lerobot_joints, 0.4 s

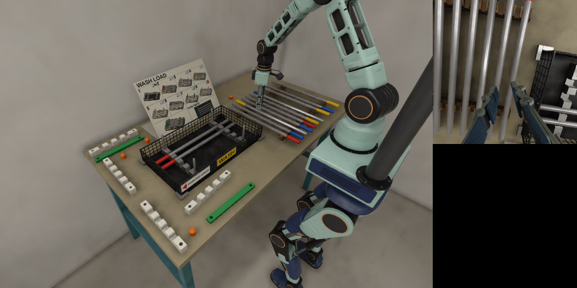R joints 13 36 -1 104 2 40 -41, 505 -116 122, 0 1 -100, -43 90 1, 27. Torso joints 401. Base. Camera -90 765 752, 55 -53 -65, -70 -71 -1
{"j1.pos": 13.0, "j2.pos": 35.8, "j3.pos": -1.4, "j4.pos": 104.2, "j5.pos": 1.9, "j6.pos": 40.2, "j7.pos": -41.2, "grip.pos": 20, "t1.pos": 401.5, "forward.pos": 0.0, "left.pos": 0.0, "turn_left.pos": 0.0}

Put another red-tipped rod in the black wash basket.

{"j1.pos": 20.9, "j2.pos": 38.3, "j3.pos": -6.2, "j4.pos": 100.6, "j5.pos": 6.1, "j6.pos": 41.5, "j7.pos": -43.8, "grip.pos": 20, "t1.pos": 401.6, "forward.pos": -0.1, "left.pos": 0.0, "turn_left.pos": 0.0}
